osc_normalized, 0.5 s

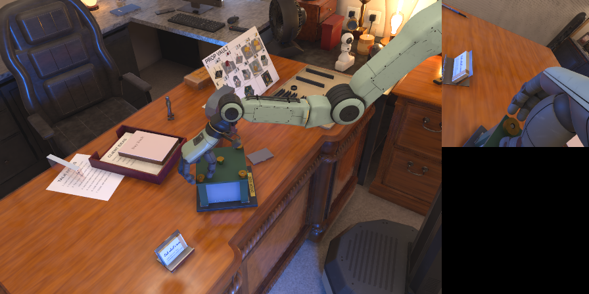R 708 369 152, 0 0 -100, 79 61 0, 38, tips 20 28 149, 30 84 150, 8 85 150, -13 49 80. Base. Camera 243 1076 983, 36 -67 -65, -91 -41 -8

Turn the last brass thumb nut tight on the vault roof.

[0.000, 0.000, 0.000, 0.000, 0.000, 0.000, 0.59, 0.002, 0.048, 0.000, 0.000, -0.050, 0.000, 0.000, -0.050, 0.000, 0.000, 0.000, 0.000, 0.000, 0.000, 0.000]
